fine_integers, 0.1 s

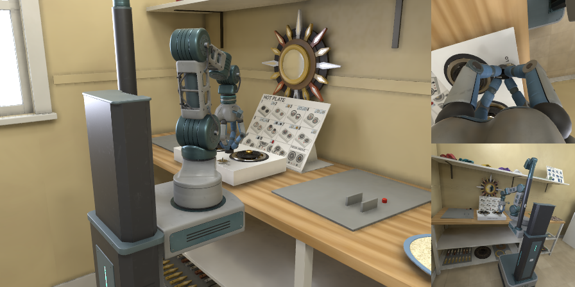R 360 251 137, 1 -1 -100, -53 85 -1, 16, tips 0 -18 155, 17 0 154, 0 17 154, -17 0 155. Base. Camera -485 -868 505, 56 79 -25, 82 -58 -2
35985,25055,13670,-8595,30164,-141,1550,0,-1756,15455,1683,0,15424,0,1694,15439,-1739,0,15474,0,0,0

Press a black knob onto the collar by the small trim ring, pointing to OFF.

34693,26883,12659,-11591,29194,-28,0,0,-153,14555,-1017,-200,13524,-100,-1006,13539,956,-200,13761,2,0,-3
